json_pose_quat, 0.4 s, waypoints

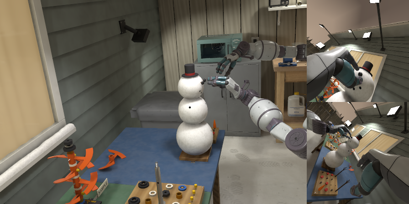R 718 -343 357, 46 32 -83, 33 80 49, 78, tips 21 9 153, 30 107 154, 6 107 154. L 742 93 424, 99 -7 14, 3 -77 -64, 12, tips 21 -36 153, 23 -81 155, 9 -54 92. Base. Camera 484 1828 914, 31 -90 -32, -95 -30 -10
{"right": {"position": [0.718, -0.343, 0.357], "rotation": [0.194, 0.223, 0.930, 0.220], "gripper": 0.078, "thumb": [0.021, 0.009, 0.153], "index": [0.030, 0.107, 0.154], "middle": [0.006, 0.107, 0.154]}, "left": {"position": [0.742, 0.093, 0.424], "rotation": [0.233, -0.609, 0.247, -0.717], "gripper": 0.012, "thumb": [0.021, -0.036, 0.153], "index": [0.023, -0.081, 0.155], "middle": [0.009, -0.054, 0.092]}, "base": [0.000, 0.000, 0.000]}

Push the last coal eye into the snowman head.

{"right": {"position": [0.718, -0.344, 0.356], "thumb": [0.021, 0.008, 0.153], "middle": [0.006, 0.106, 0.154]}, "left": {"position": [0.749, 0.081, 0.409], "rotation": [0.233, -0.609, 0.246, -0.717], "index": [0.023, -0.080, 0.155]}}
